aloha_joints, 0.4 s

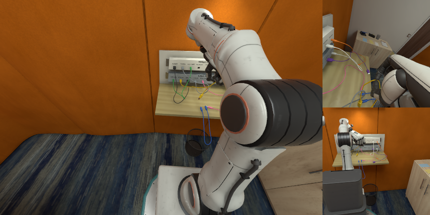R joints -6 6 84 -87 135 71, 522 -99 1075, 8 -9 -99, -48 -88 4, 0, tips 25 56 154, 26 77 157, 9 64 89, -14 61 79, -31 60 72. Torso joints 353. Base. Camera 20 162 1418, 67 4 -74, 7 -100 0
[-0.103, 0.111, 1.468, -1.516, 2.356, 1.241, 0.00, 0.025, 0.056, 0.154, 0.026, 0.077, 0.157, 0.009, 0.064, 0.089, -0.014, 0.061, 0.079, -0.031, 0.060, 0.072, 0.353, 0.000, 0.000, 0.000]

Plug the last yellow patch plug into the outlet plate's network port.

[-0.103, 0.111, 1.468, -1.516, 2.355, 1.243, 0.00, 0.025, 0.060, 0.153, 0.027, 0.073, 0.154, 0.009, 0.064, 0.090, -0.014, 0.061, 0.080, -0.030, 0.059, 0.073, 0.353, 0.000, 0.000, 0.000]
